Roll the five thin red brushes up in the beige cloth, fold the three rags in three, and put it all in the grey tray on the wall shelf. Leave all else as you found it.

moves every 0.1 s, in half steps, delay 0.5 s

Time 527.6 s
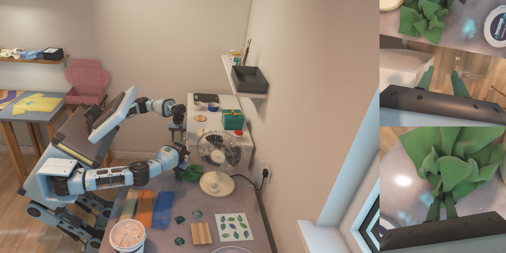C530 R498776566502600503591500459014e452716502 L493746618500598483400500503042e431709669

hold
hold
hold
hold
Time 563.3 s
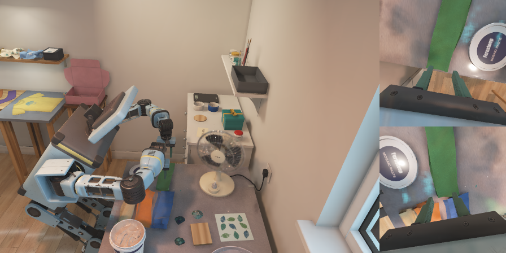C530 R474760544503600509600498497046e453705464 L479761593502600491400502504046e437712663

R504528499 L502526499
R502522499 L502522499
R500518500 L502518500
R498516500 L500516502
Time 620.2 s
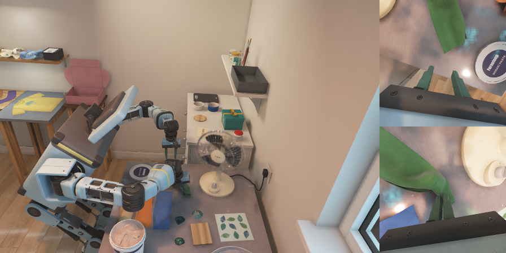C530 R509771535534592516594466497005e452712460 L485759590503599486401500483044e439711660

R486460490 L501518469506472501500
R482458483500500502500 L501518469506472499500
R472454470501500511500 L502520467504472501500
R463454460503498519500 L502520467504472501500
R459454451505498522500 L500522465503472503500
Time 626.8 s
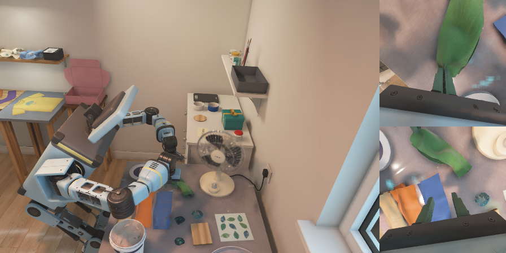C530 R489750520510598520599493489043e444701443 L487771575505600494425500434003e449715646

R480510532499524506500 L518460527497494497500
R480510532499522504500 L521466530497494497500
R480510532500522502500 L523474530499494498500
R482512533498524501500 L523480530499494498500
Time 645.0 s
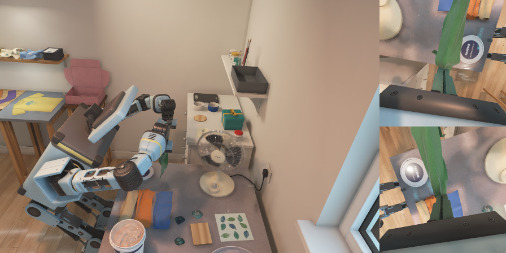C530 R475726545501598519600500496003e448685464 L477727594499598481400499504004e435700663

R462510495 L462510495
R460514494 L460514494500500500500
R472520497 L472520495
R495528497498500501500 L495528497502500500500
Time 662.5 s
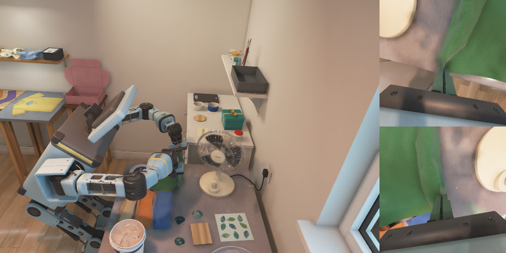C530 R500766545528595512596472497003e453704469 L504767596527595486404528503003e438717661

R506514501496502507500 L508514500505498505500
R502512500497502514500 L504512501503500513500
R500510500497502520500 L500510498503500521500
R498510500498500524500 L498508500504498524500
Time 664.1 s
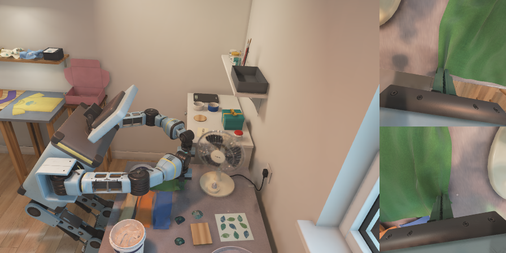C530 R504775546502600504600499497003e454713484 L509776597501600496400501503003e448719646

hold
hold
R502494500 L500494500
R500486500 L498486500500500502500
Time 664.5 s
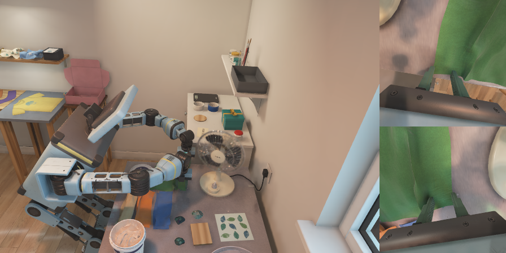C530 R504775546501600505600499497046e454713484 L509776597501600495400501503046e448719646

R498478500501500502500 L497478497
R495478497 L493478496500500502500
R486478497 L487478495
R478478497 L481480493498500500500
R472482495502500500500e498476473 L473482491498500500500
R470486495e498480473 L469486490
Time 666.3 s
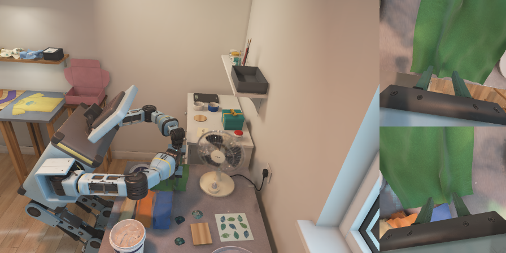C530 R490769543500600506600500497046e454707472 L494770592500600494400500503046e444716653

R506518499 L504518499
R502518499 L502520500
R500518500 L502518500
R500518500 L500516500
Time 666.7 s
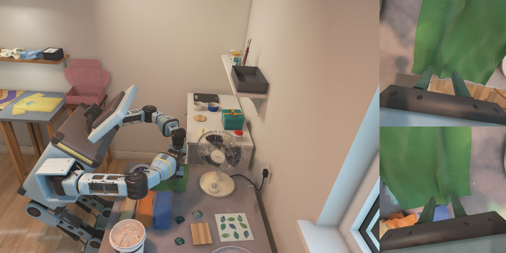C530 R493770543500600506600500497036e454708474 L496771592500600494400500503046e445717652

L500510500
hold
hold
hold
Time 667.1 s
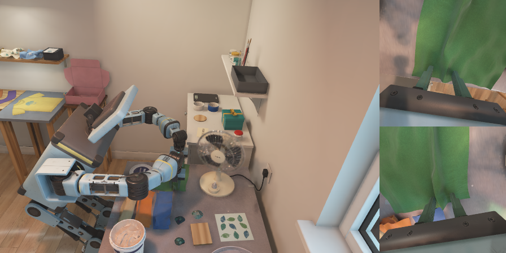C530 R494774543500600506600500497036e454710475 L497775592500600494400500503046e445718651

R500506500500500500497 L498506500500500502497
L498506500500500502508
L500506500500500500497
R500506500500500500497
L500506500500500502497
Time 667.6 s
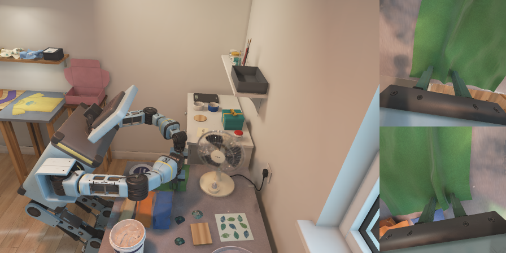C530 R494776543500600506600500497036e454711475 L497776592500600494400500503046e445719651

R500506500500500500497
L500506500500500500497
R500506500500500500497
L500506502500500502497
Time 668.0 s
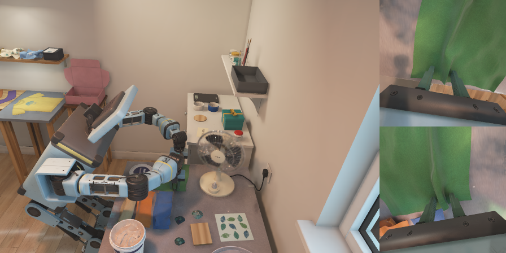C530 R494776543500600506600500497030e454711475 L497776592500600494400500503041e445719651

R500506498500500500497
L500506500500500500497
R500506500500500502497
L498506500500500500497
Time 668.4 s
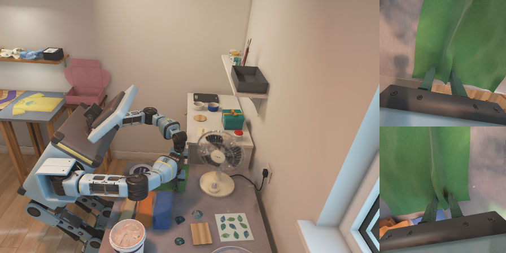C530 R494776543501600506600500497024e454711475 L497776592500600494400500503035e445719651

R500506500500500500497
L500506502500500502497
R500504500500500500497
L500506500500500502497
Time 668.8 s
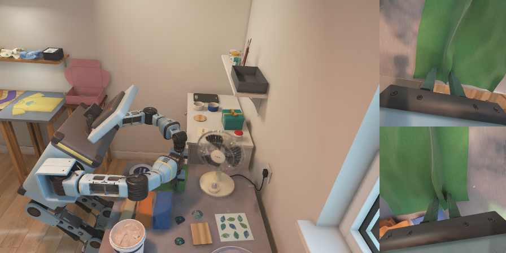C530 R494776543500600506600500497018e454711475 L497776592500600494400500503029e445719651

R500506500500500500497
L500506500500500500497
hold
L500506500500500500497
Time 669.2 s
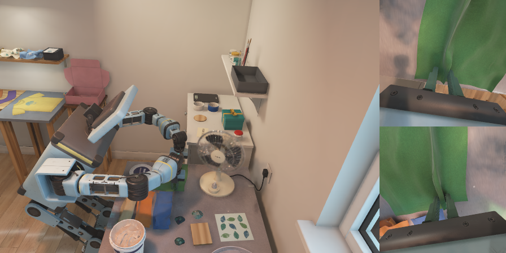C530 R494776543500600506600500497014e454711475 L497776592500600494400500504023e445719651

hold
L500506500500500502497
hold
L500506500498500500497
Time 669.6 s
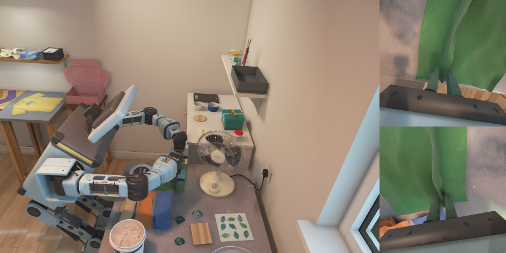C530 R494776543501600506600500497012e454710475 L497776592500600494400500504018e445719651

hold
hold
hold
R502502499500500502497 L500504502500500502497
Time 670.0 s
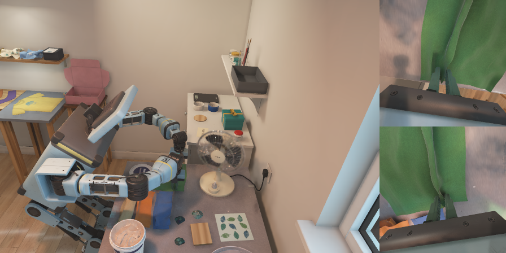C530 R494776543501600506600500497012e454710475 L497776592499600494400500504014e446719651

R502498499 L500500502500500502506
R500496500502500500497 L500498502500498500506
L500498500500498500506
R500498500 L500500500500500500506
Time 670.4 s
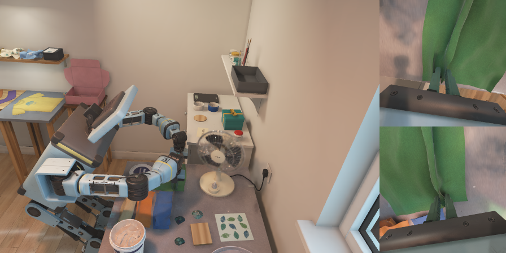C530 R494776543501600506600500497012e454710475 L497776592500600494400500504013e445719651

L500502500502500500506
L500504500502500500506
hold
L500504500500500502506
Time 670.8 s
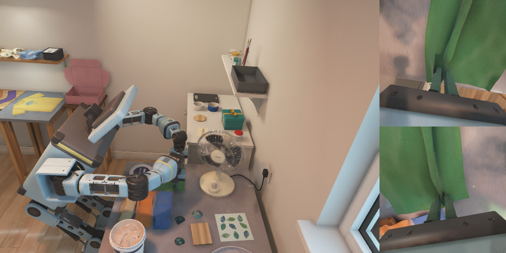C530 R494775543500600506600500497011e454710474 L497775592500600494400500503008e445719652

R500498500
R500492500 L498498501
R498484500 L496490501498500500500
R496478499 L494482501498500500506
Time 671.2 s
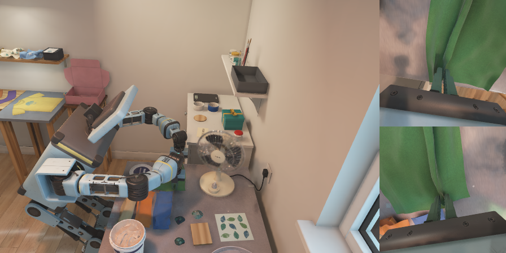C530 R494775543500600506600500497011e454710474 L497775592500600494400500503006e445718651

R494474499 L494476501498500500506
R490470500502502500500 L489468501498500500500
R487464501504502499500 L487462501496500501500
R485458501506500499500 L483458502496500501500
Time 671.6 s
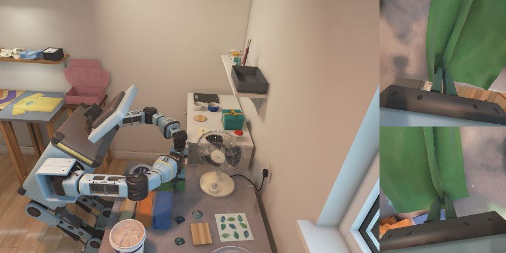C530 R494773543500600506600500497011e454709474 L497774592500600494400500503003e445718652

R484456500 L481458502496500501500
R482460500504500501500 L481458502496500501500
R479460501506500501500 L481458502496500501500
R480462499506500501500 L479462501496500501500e488480516
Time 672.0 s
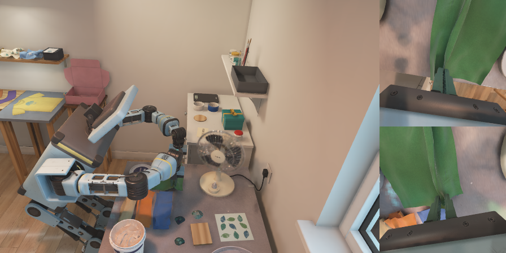C530 R492767543500600508600500496011e454706472 L495768592500600492400500503003e444716654

R482466500504500501500 L481466502496500501500
R487478501 L487478501
hold
R500502500500500500500
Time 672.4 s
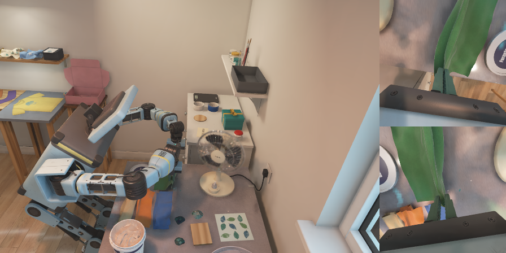C530 R488758543500599512600500497011e453702468 L491759593499599488400500503003e442713657

hold
R500500500
hold
hold
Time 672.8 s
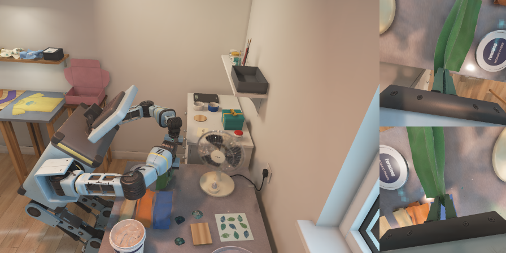C530 R485753543500599513600500497011e452700466 L488754593499599486400499503003e440710659

hold
hold
hold
hold
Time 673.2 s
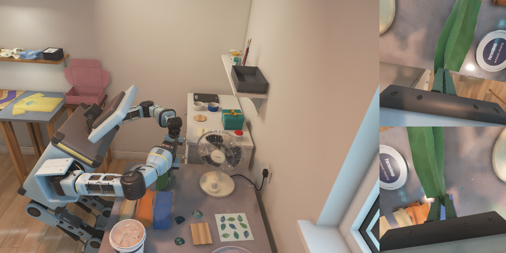C530 R485753543500599514600500497011e452700466 L488754593499599486400499503003e440710659

hold
hold
hold
R493472496502500500500 L491472496498500500500
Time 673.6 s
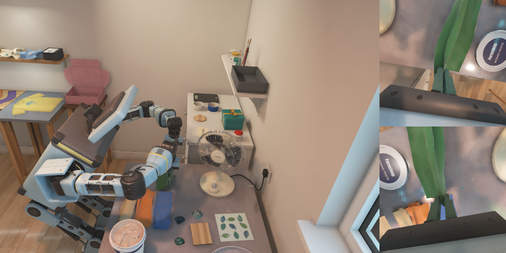C530 R485753543500599514600500497011e452700466 L488754593499599486400499503003e440710659

R484444490e490466483 L482444491e498488501
R476434482502500499500 L473436483498500500500e498474500
R471444474502500500500 L470446472498500501500e501468494
R465460456501500504500 L465458456499500504500
R459468440500500508500 L459468440500500508500
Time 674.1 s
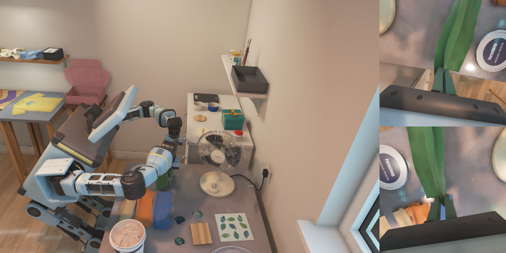C530 R485752543500599514600500497011e452699465 L488753593499599486400499503003e440709659

R452478426501500511500 L450478428500500510500
R448484419501500511500 L448482419500500508500
R446488417500500510500 L446486417500500508500
R447490415500500510500e455500423 L447490415500500510500e528482443
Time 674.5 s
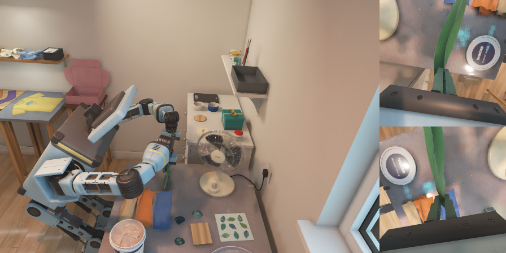C530 R479740538500599515600500497011e449692458 L482741588499599484400500503003e441704657

R449492415500500510500e451502424 L449494415500500510500
R451496414500500510500e448508427 L451496416500500510500
R451500414500500510500 L451498414500500510500
R453502414500500510500 L451502414500500510500
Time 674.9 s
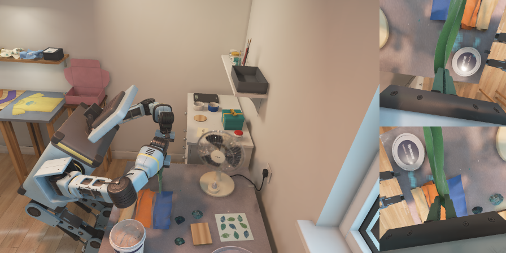C530 R469735522494598516600507497011e442693441 L472736572493599485400493503003e447701647

R456500419500500510500 L456502419500500508500
R461502426500500510500 L461504426500500508500
R469504441 L469506441501500506500
R479506453 L479508453
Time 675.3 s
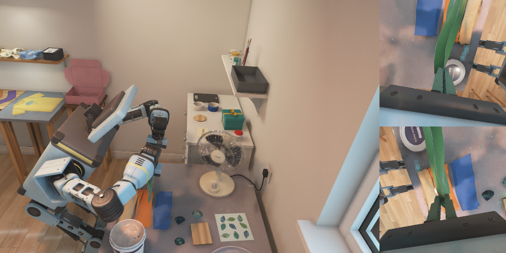C530 R458734504487598516599514497011e430694425 L461735554485598485401486503003e453698633

R484508463500500502500 L486508464
R490508473 L490508473
R496506484 L494506484
hold
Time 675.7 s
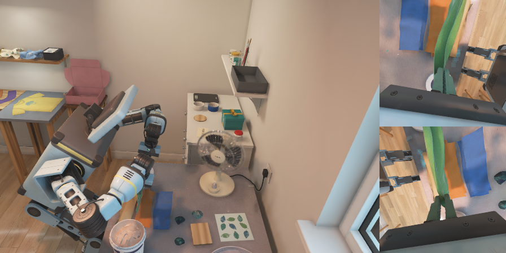C530 R449735487481597516598520497011e419699414 L452736537479597485402480503003e456698618

hold
hold
hold
hold
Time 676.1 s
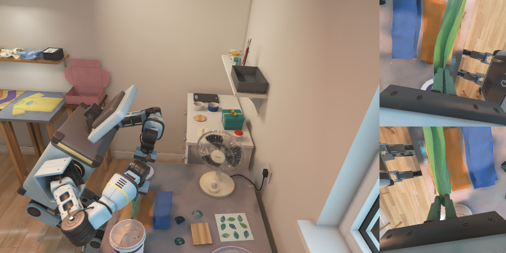C530 R446736480480597517598521496011e413701410 L449737530479597486402479503003e457698613

R521510499499500494500e500496500 L523510499499500494500
R544520498499500487500 L544518498499500489500
R554524497499500485500 L554522499499500487500
R554522497499500485500 L554522499499500485500
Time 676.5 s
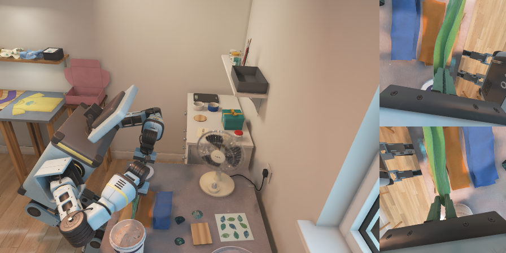C530 R446736480480597516598521497011e413701410 L449737529479597485402479503003e457698613

R552520498499500485500 L552520498499500485500
R550518498499500485500 L552518498499500485500e499494498
R552516498499500485500 L552516498499500485500e500496498
R552514496499500487500e514504510 L552514496499500485500e499498496
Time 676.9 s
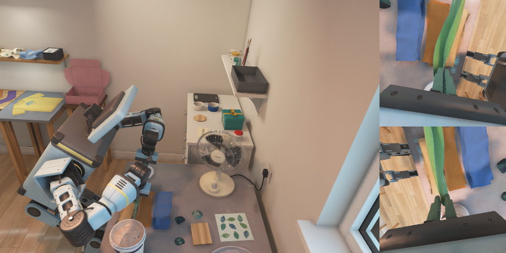C530 R452739480485598516599515497011e415701411 L454740529483597485401484503003e457699613

R552514496 L552514498e501508494
R554506499499500496500 L554506499499500496500
R550512498 L551514500
R548508497 L548506497
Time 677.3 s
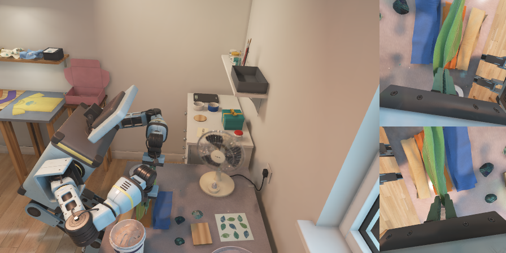C530 R463743479496599516600505497011e418702412 L466744529494599485400494503003e457699612

R529504499 L529504499
R510502500
hold
L500498500
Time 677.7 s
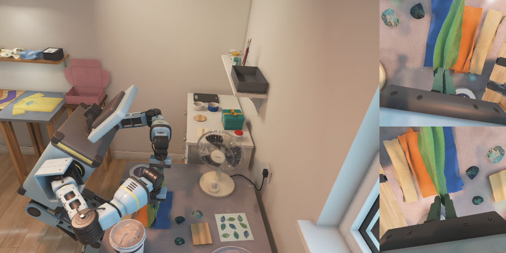C530 R475746479500599515600501497011e423703416 L477747529499599484400499503003e457701610

hold
hold
L500500500
hold
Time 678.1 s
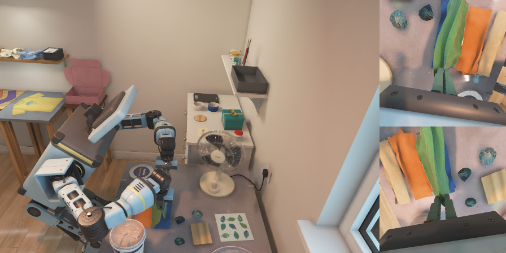C530 R480746479500599515600500497011e425703418 L482747528499599484400500503003e458701609

hold
hold
hold
hold
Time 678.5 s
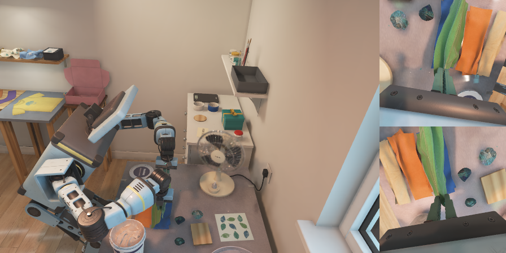C530 R480746479500599515600500497011e425703417 L482747528499599484400500503003e458701609

hold
hold
hold
hold
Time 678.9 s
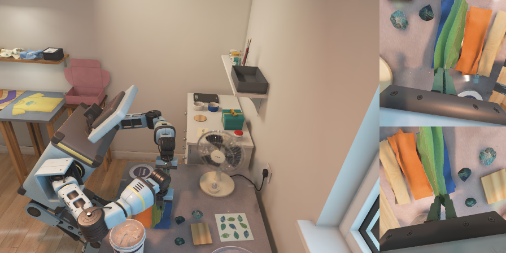C530 R480746479500599515600500497011e425703417 L482747528499599484400500503003e458701609

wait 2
R515504499 L515504499
R527508498 L527508498
R529512499 L529514499
R525514498 L527514498
R523516499 L523514499
R521518499 L519516498
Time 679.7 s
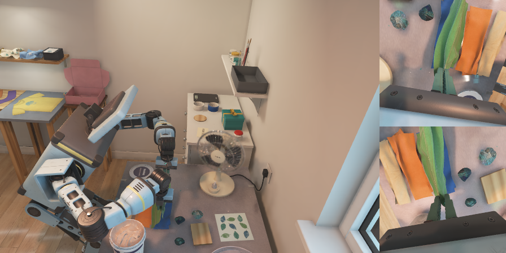C530 R480746479500599515600500497011e425703418 L483747528499599484400500503003e458701608

R519518498 L518520500
R517518498498500500500 L516520500502500499500
R515518499 L516518500
R513518499498500500500e508498508 L515516499502500499500
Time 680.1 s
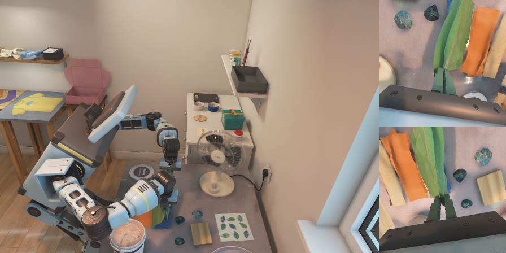C530 R486749478500599515600500497011e428705421 L489750528499599484400499503003e458703606

R508512500 L508510500
hold
R500498500
hold
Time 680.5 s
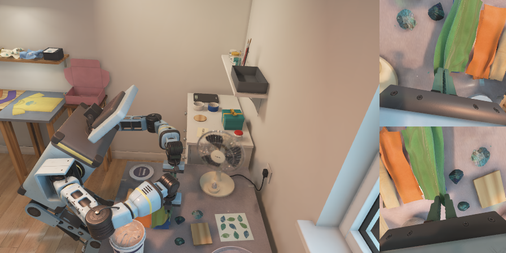C530 R490753478500599515600500497011e430706422 L493754528499599485400500503003e458705604

hold
hold
hold
hold
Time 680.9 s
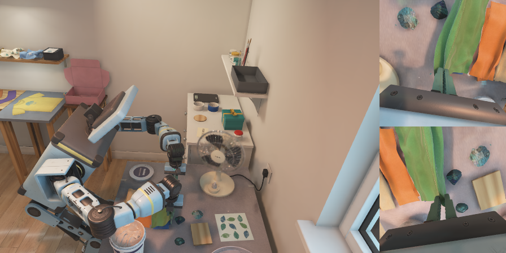C530 R492755478500599514600500497011e431706423 L494756528500599486400500503003e458706603

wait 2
R494502501499500498500 L492502500500500498500
R485502501499500494500 L484504500499500496500
R481504502500500492500 L479504501499500494500
R482506500500500492500 L479506501500500492500
R484510500499500487500 L481510502501500488500
R484512500500500484500 L483512502500500482500
R481514502501500480500 L481514502499500479500
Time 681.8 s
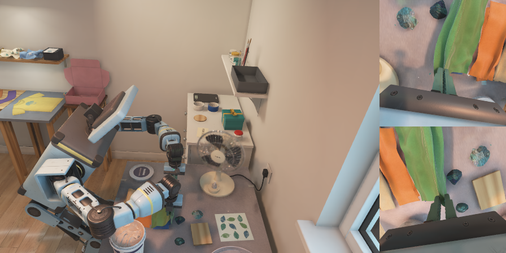C530 R490755478502599514600498497011e430706422 L492756528501599486400502503003e458706605

R483516502499500479500 L480516499499500479500
R484518500498500481500 L482518500498500481500
R484520500500500482500 L481518502498500481500
R484520500500500482500 L481520502498500481500
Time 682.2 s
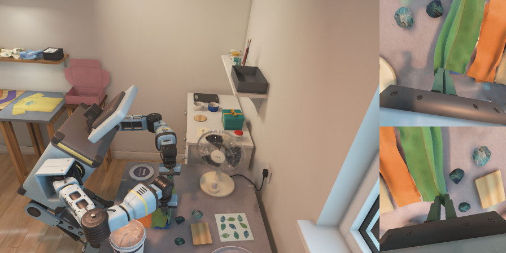C530 R486757478512598513599489497011e425707417 L488758528511598486401511503003e458705609

R485520501498500481500 L484520500500500482500
R487520501499500479500 L484520500501500480500
R487520501499500479500 L484518500499500477500
R487516501499500477500 L485516501499500477500
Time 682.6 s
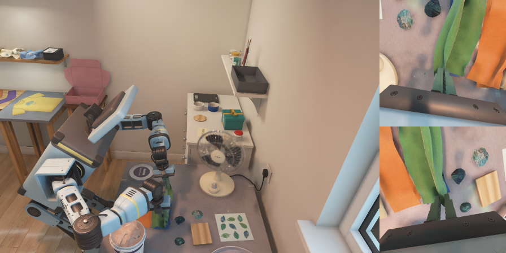C530 R483761479526596513596474497011e419709412 L484762528525596485403526503003e458705612

R487516501499500477500 L487516501499500477500e500498492
R490514500500500482500 L489516501499500479500e500498492
R492514500499500485500 L489514501500500484500
R492514500499500485500 L489514501499500487500
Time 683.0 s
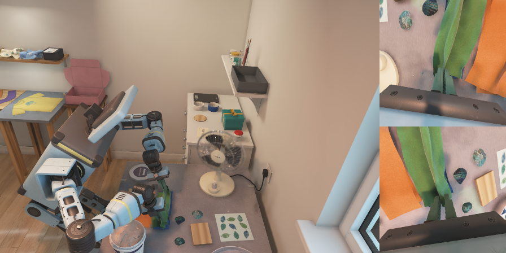C530 R480765479541591512591459497011e413712409 L480766528540591485409540503003e458705612

R494512501499500485500 L492514500499500487500
R496506501 L494508499
R498502500 L498502500501500496500
hold
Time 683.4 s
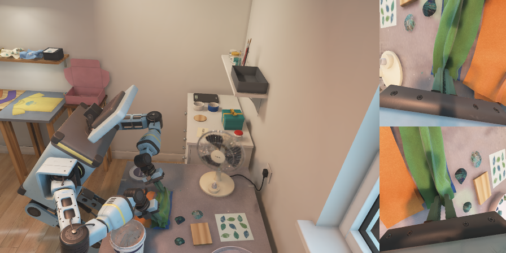C530 R478768479553584512585447497011e409715406 L478769528553584485416554503003e458705611

hold
R496498499 L496498501
R494498501 L494496501
R494498501
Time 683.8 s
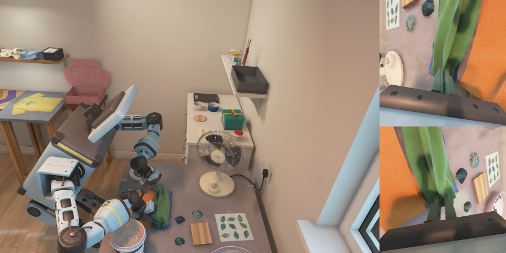C530 R477770479559580512581441497011e407717406 L477771528558580484419559502003e458707610

L498498500
hold
hold
R494490501500500502513 L494492501500500502512
